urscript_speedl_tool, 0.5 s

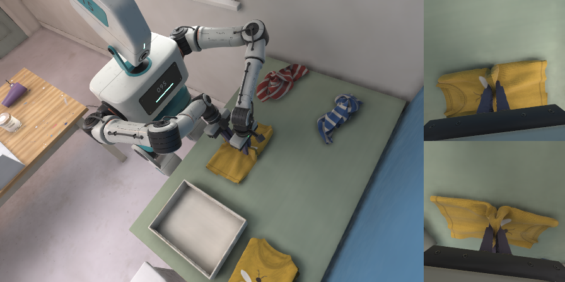R -87 976 539, 41 86 -29, 59 0 81, 7. L -42 979 506, 0 100 0, -59 0 -81, 9. Base. Camera 1004, -17 85 50, 98 20 0

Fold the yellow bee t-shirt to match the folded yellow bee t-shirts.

speedl(in_tool([-0.028, 0.001, -0.047, 0.00, 0.00, 0.00]), a=5) # right
rq_move(247) # right
speedl(in_tool([0.001, 0.000, -0.055, 0.00, 0.00, 0.00]), a=5) # left
rq_move(239) # left
set_base([0.000, 0.000, 0.000])
